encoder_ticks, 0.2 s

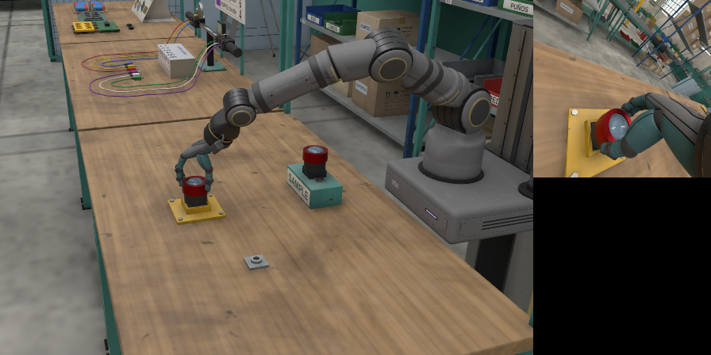R joints -14 53 -32 72 2 32 43, 643 -113 69, 0 3 -100, 70 -71 -2, 52, tips 15 8 105, 21 72 105, 6 72 105. Torso joints 574. Base. Camera 887 1089 653, -29 -86 -42, -95 32 2
1894,2646,1686,2865,2076,2416,2535,52,15,8,105,21,72,105,6,72,105,574,0,0,2048

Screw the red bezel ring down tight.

1852,2818,1545,2610,2104,2737,2899,37,15,24,103,19,62,105,5,62,104,574,0,0,2048
